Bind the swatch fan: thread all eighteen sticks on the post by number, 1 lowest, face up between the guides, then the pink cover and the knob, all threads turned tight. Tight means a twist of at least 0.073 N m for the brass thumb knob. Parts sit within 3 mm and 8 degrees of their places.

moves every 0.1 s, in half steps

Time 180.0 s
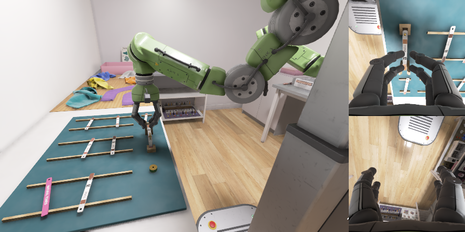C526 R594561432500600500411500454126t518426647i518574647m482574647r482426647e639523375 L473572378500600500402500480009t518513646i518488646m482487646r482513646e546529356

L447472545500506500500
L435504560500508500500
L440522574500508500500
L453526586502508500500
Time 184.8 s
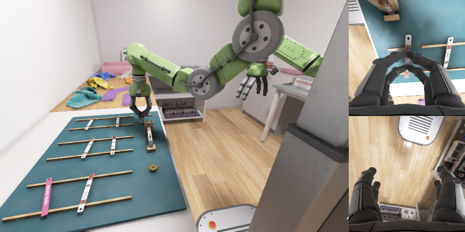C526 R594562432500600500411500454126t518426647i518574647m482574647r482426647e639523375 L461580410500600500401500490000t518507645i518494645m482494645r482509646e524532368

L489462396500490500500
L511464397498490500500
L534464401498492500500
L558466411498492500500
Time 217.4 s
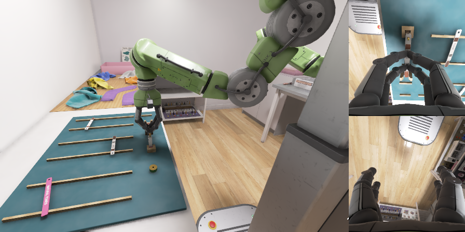C526 R594562432500600500411500454126t518426647i518574647m482574647r482426647e639524375 L476577376500600500403500477000t518506645i518494646m482493646r482508646e548532356

hold
L500502500t500492496i500514493m500514493r500485492
Lt500498498i500506497m500506496r500492496
Lt500504501i500497500m500497500r500501500
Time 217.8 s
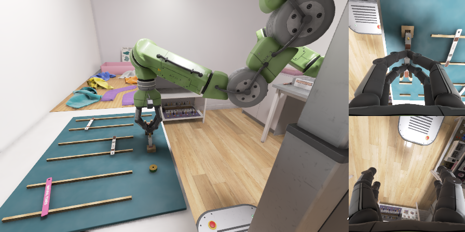C526 R594561432500600500411500454126t518426647i518574647m482574647r482426647e639524375 L476577376500600500403500477000t518506645i518494646m482493646r482508646e548532356

L502498498t500506502i500494501m500494501r500504501
L500486498t500506501m500493501r500505500
L494472501t500504501m500495501r500505501
L468466513m500498500r500502500
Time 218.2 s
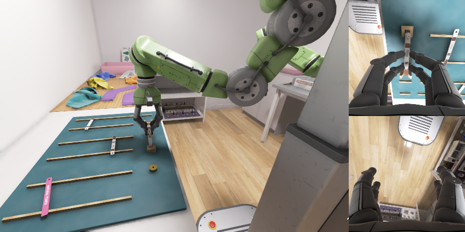C526 R594562432500600500411500454126t518426647i518574647m482574647r482426647e639524375 L475574376500600500403500477008t518512646i518488646m482487646r482512646e547531356

L441470524
L420486532i500499500
L412504537500502500500
L408512537
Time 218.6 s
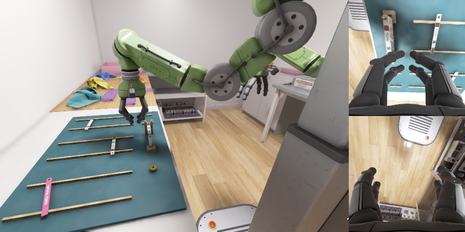C526 R594561432500600500411500454126t518426647i518574647m482574647r482426647e639524375 L459572382501600500402501478009t518513647i518488646m482487646r482513646e529529361

L408514537
L410514537502502502500
L412512537
L410512537502502504500
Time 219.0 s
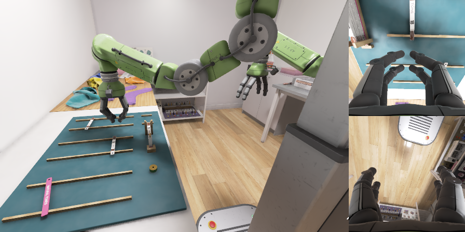C526 R594561432500600500411500454126t518426647i518574647m482574647r482426647e639524375 L439575391502600500402501479010t518513647i518487646m482487646r482513646e510527367

L410514537
L410514537502502502500
L410514537
L412514535502502504500
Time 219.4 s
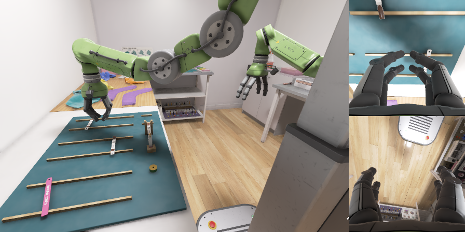C526 R594562432500600500411500454126t518426647i518574647m482574647r482426647e639524375 L419579399502600500402502481010t518513647i518487646m482487646r482513646e491520374

L418514534502502504500
L437516526
L456518518
L479516510
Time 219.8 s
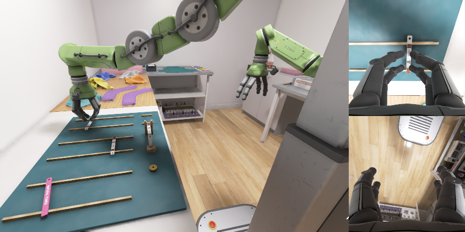C526 R594562432500600500411500454126t518426647i518574647m482574647r482426647e639524375 L404583405501600500402501482010t518513647i518487646m482487646r482513646e476507380

L496512504
L502508498
L502504498
hold
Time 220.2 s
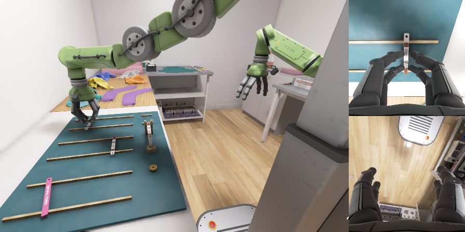C526 R594562432500600500411500454126t518426647i518574647m482574647r482426647e639524375 L403585405500600500402500482010t518513647i518487646m482487646r482513646e474506380

hold
hold
L504498498
hold
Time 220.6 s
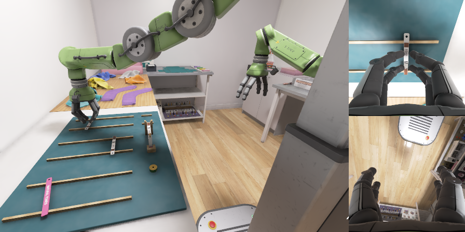C526 R594562432500600500411500454126t518426647i518574647m482574647r482426647e639524375 L403585405500600500402500482010t518513647i518487646m482487646r482513646e475507380

L504504498
L504510498
L504512496
L502508498
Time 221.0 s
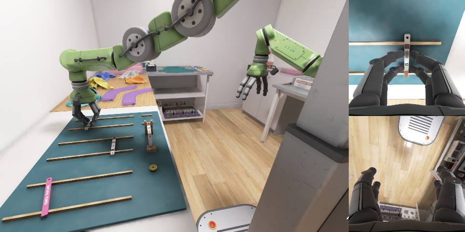C526 R594562432500600500411500454126t518426647i518574647m482574647r482426647e639524375 L403588405500600500402500482010t518513647i518487646m482487646r482513646e474507380

L502504498
hold
hold
L502496498
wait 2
L502496498
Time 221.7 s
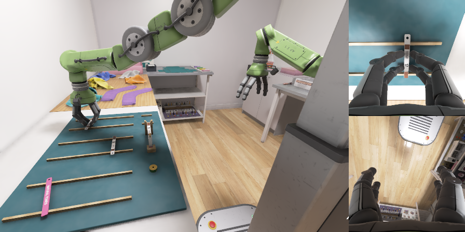C526 R594562432500600500411500454126t518426647i518574647m482574647r482426647e639524375 L403588405500600500402500482010t518513647i518487646m482487646r482513646e474507380

L504494498
hold
hold
hold
Lt500494500i500505500m500504500r500495500
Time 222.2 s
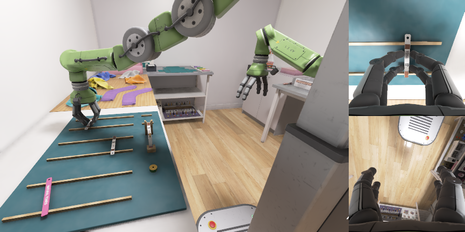C526 R594562432500600500411500454126t518426647i518574647m482574647r482426647e639524375 L403588405500600500402500482010t518513647i518487646m482487646r482513646e475507380

L502498498
Lt500494499m500504500
Lt500499499i500500499m500505500r500495500
Li500500499m500505500r500495500
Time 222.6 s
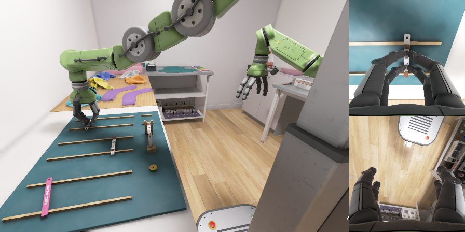C526 R594562432500600500411500454126t518426647i518574647m482574647r482426647e639524375 L403588405500600500402500482002t518508647i518490647m482491647r482508647e474507380

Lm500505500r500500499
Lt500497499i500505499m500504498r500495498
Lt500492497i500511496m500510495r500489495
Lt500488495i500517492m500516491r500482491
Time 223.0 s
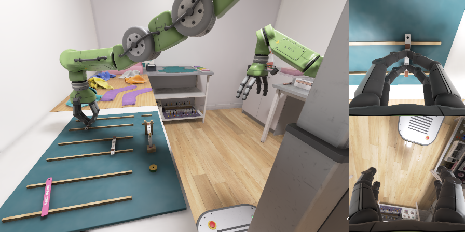C526 R594562432500600500411500454126t518426647i518574647m482574647r482426647e639524375 L403587405500600501402500482000t518505645i518493646m482493647r482507647e474507380

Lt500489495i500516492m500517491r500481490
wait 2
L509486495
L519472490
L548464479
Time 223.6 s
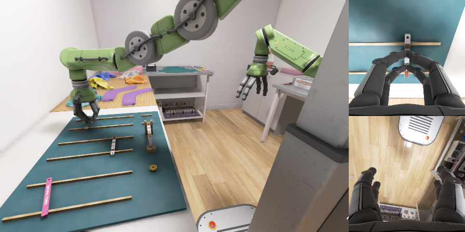C526 R594562432500600500411500454126t518426647i518574647m482574647r482426647e639524375 L405585404500600501402500482000t518505645i518494645m482494646r482505646e477510379

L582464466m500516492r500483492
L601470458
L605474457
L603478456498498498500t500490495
